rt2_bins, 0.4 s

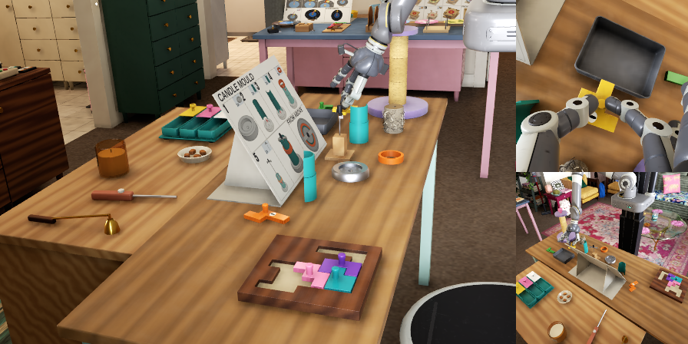R 525 -267 94, 47 7 -88, 33 -94 10, 7, tips 0 -17 175, 30 109 169, 0 14 177, -30 109 170. Base. Camera 115 1490 613, 35 -86 -38, -93 -35 -6

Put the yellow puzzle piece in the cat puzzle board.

0 124 179 185 128 128 159 255 128 128 128 128 123 131 128 128 128 128 127 128 128 128 128
